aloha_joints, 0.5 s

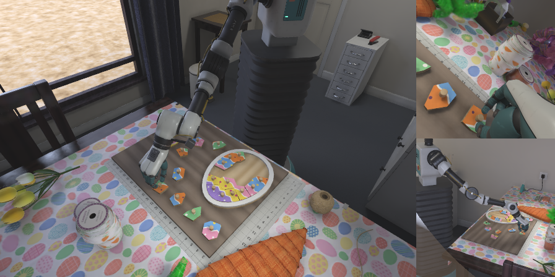R joints 37 29 38 8 -45 27, 543 -584 46, 0 0 -100, 75 -67 0, 7, tips 15 31 124, 15 63 125, 7 44 73, -10 40 65, -22 39 59. Torso joints 395. Base. Camera 1073 -476 723, -73 9 -67, 12 99 0
[0.647, 0.507, 0.666, 0.132, -0.779, 0.466, 0.08, 0.015, 0.031, 0.124, 0.015, 0.063, 0.125, 0.007, 0.044, 0.073, -0.010, 0.040, 0.065, -0.022, 0.039, 0.059, 0.395, 0.000, 0.000, 0.000]

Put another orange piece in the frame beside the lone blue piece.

[0.665, 0.501, 0.619, 0.125, -0.748, 0.462, 0.00, 0.015, 0.037, 0.124, 0.017, 0.054, 0.126, 0.007, 0.044, 0.075, -0.011, 0.040, 0.066, -0.021, 0.039, 0.060, 0.395, 0.000, 0.000, 0.000]
